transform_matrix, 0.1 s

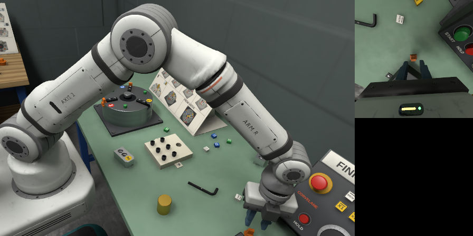R 453 -454 928, 0 -1 -100, 67 -75 0, 30. Base. Camera 29 -556 1474, 55 60 -58, 79 -61 12
matrix: 0.746 0.666 0.000 0.453 0.666 -0.746 -0.006 -0.454 -0.004 0.004 -1.000 0.928; gripper: 0.030
base: 0.000 0.000 0.000

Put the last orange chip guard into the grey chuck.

matrix: 0.749 0.663 0.000 0.452 0.663 -0.749 -0.006 -0.454 -0.004 0.004 -1.000 0.923
